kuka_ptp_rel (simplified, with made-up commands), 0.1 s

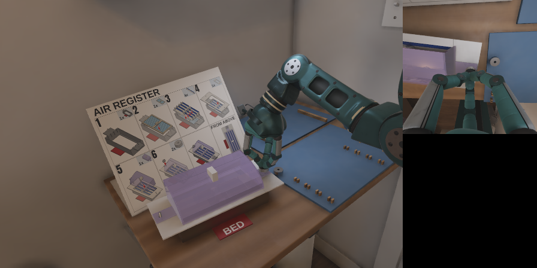R joints -4 -8 113 39 -87 119, 353 95 85, 0 5 -100, -34 -94 -5, 0, tips 0 -7 149, 6 3 150, -4 2 151. Torso joints 803. Base. Camera -157 422 525, 83 -27 -49, -37 -92 -12

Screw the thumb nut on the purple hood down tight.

PTP_REL {A1 0.12, A2 2.27, A3 -2.39, A4 1.66, A5 -6.73, A6 -7.72}
GRIP(14.6)
SET_thumb({thumb_x 0.0, thumb_y -6.0, thumb_z 4.0})
SET_index({index_x 7.0, index_y 4.0, index_z 8.0})
SET_middle({middle_x -7.0, middle_y 4.0, middle_z 8.0})
